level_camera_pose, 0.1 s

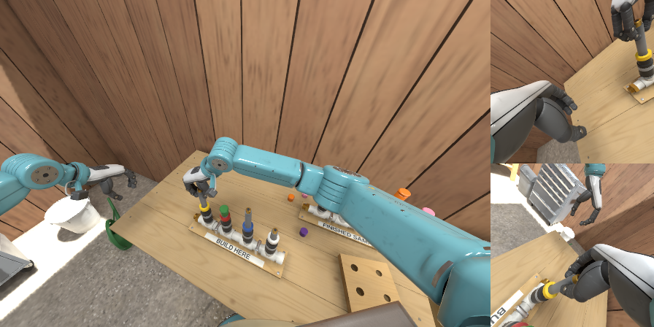R -154 458 340, 1 100 2, -94 0 34, 14, tips 16 31 124, 21 59 125, 4 60 126. L -404 443 343, 0 100 1, -30 1 -95, 36, tips 15 -21 125, 21 -72 126, 4 -73 126. Base. Camera 700, 0 68 73, 100 0 0
R461614335501600502406500534014t500500500i500500500m500500500 L399611336500600501470501405036t500500500i500500500m500500500 B500500500

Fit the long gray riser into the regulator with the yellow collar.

R461616335501600502406500534000t500508498i500495498m500496498
